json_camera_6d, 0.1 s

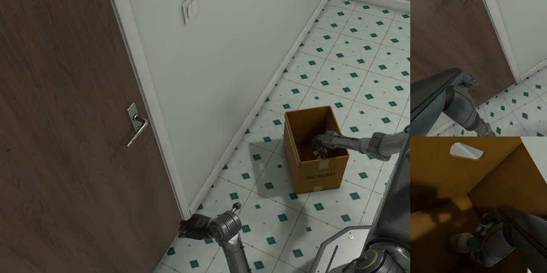R 650 92 2350, 36 61 71, -39 -59 71, 42, tips 18 26 148, 25 86 149, 5 86 149, -15 86 145, -33 89 130. L -3 353 1512, 10 60 79, 86 34 -37, 114, tips 18 13 147, 25 -124 148, 5 -124 149, -15 -125 145, -33 -123 122. Camera 2151, -10 -60 -79
{"right": {"position": [0.650, 0.092, 2.350], "rotation": [-0.847, 0.531, -0.031, -0.394, -0.588, 0.707], "gripper": 0.042, "thumb": [0.018, 0.026, 0.148], "index": [0.025, 0.086, 0.149], "middle": [0.005, 0.086, 0.149], "ring": [-0.015, 0.086, 0.145], "little": [-0.033, 0.089, 0.130]}, "left": {"position": [-0.003, 0.353, 1.512], "rotation": [0.496, -0.723, 0.482, 0.862, 0.342, -0.373], "gripper": 0.114, "thumb": [0.018, 0.013, 0.147], "index": [0.025, -0.124, 0.148], "middle": [0.005, -0.124, 0.149], "ring": [-0.015, -0.125, 0.145], "little": [-0.033, -0.123, 0.122]}}

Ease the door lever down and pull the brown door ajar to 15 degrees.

{"right": {"position": [0.645, 0.068, 2.317], "rotation": [-0.847, 0.530, -0.034, -0.395, -0.586, 0.708], "gripper": 0.042, "thumb": [0.018, 0.025, 0.149], "index": [0.025, 0.086, 0.149], "middle": [0.005, 0.085, 0.149], "ring": [-0.015, 0.087, 0.145], "little": [-0.033, 0.088, 0.130]}, "left": {"position": [-0.003, 0.353, 1.512], "rotation": [0.495, -0.723, 0.482, 0.863, 0.342, -0.372], "gripper": 0.114, "thumb": [0.018, 0.013, 0.147], "index": [0.025, -0.124, 0.148], "middle": [0.005, -0.124, 0.149], "ring": [-0.015, -0.125, 0.145], "little": [-0.033, -0.123, 0.122]}}
